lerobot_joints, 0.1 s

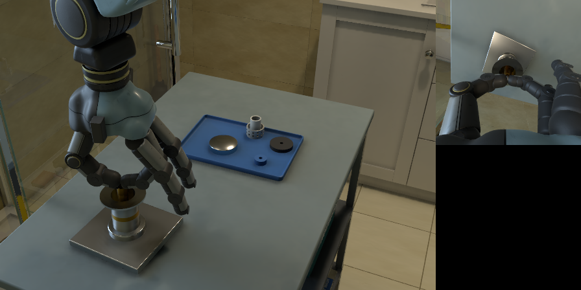R joints -45 52 -37 90 37 51 150, 750 264 954, 0 -1 -100, -91 -42 1, 0, tips 0 -14 157, 30 95 176, 0 8 159, -30 95 176. Torso joints 576. Camera 290 726 1462, 44 -70 -57, -85 -53 0
{"j1.pos": -45.1, "j2.pos": 52.1, "j3.pos": -36.7, "j4.pos": 90.0, "j5.pos": 36.8, "j6.pos": 50.8, "j7.pos": 150.4, "grip.pos": 0, "thumb_x.pos": 0.0, "thumb_y.pos": -13.5, "thumb_z.pos": 157.1, "index_x.pos": 30.3, "index_y.pos": 94.8, "index_z.pos": 176.2, "middle_x.pos": 0.0, "middle_y.pos": 8.0, "middle_z.pos": 158.9, "ring_x.pos": -30.3, "ring_y.pos": 94.7, "ring_z.pos": 176.3, "t1.pos": 576.5}

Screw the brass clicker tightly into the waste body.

{"j1.pos": -45.1, "j2.pos": 52.3, "j3.pos": -37.1, "j4.pos": 89.9, "j5.pos": 37.8, "j6.pos": 51.1, "j7.pos": 153.1, "grip.pos": 0, "thumb_x.pos": 0.0, "thumb_y.pos": -14.5, "thumb_z.pos": 157.1, "index_x.pos": 30.3, "index_y.pos": 95.8, "index_z.pos": 175.2, "middle_x.pos": 0.0, "middle_y.pos": 8.0, "middle_z.pos": 159.9, "ring_x.pos": -30.3, "ring_y.pos": 95.0, "ring_z.pos": 175.0, "t1.pos": 576.5}
